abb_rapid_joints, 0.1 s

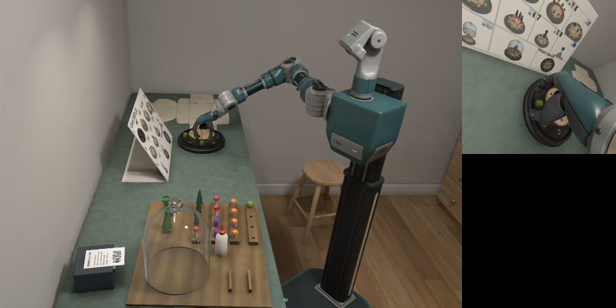R joints 83 122 -109 103 53 -39 59, 231 -663 93, 0 0 -100, 55 -83 0, 41, tips 15 19 125, 24 75 125, 7 75 125, -10 41 66, -22 39 60. Torso joints 711. Base. Camera 1236 729 965, -57 -67 -49, -78 62 6
MoveAbsJ [83.4,122.5,-108.9,102.8,53.2,-39.2,58.7], vmax, fine, tool0;
g_MoveTo 41.1;
Set_thumb [14.8,18.7,124.7];
Set_index [23.7,74.6,125.2];
Set_middle [6.6,74.9,125.2];
Set_ring [-10.1,40.5,65.8];
Set_little [-21.7,39.0,59.7];
Set_torso [711.5];
Set_base [0.0,0.0,0.0];

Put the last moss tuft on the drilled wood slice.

MoveAbsJ [87.2,120.4,-111.3,113.2,42.8,-49.7,73.0], vmax, fine, tool0;
g_MoveTo 41.2;
Set_thumb [14.9,18.6,123.9];
Set_index [23.7,74.8,125.0];
Set_middle [6.5,75.0,125.2];
Set_ring [-10.2,40.6,65.8];
Set_little [-21.4,38.9,59.8];
Set_torso [714.0];
